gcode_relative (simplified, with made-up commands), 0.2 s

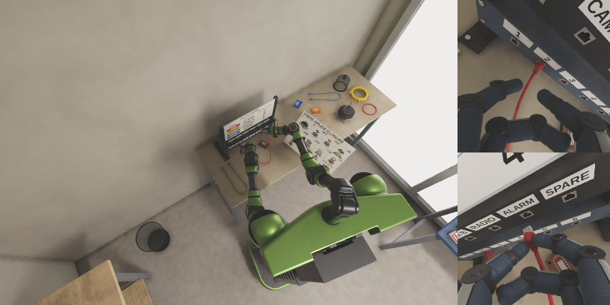R 782 -125 1017, 62 35 -70, 9 -92 -39, 0, tips 0 -14 147, 12 8 143, -12 -22 97. L 727 50 968, 60 10 -79, 59 -73 36, 0, tips 0 13 146, 12 -21 147, -12 22 97. Base. Camera -32 371 2552, 43 -11 -89, -34 -94 -5

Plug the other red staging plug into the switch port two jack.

T1 G91 G1 X2.7 Y1.2 Z-0.6 A0.0 B0.0 C0.0 S0.5
T2 G91 G1 X0.4 Y0.1 Z-0.3
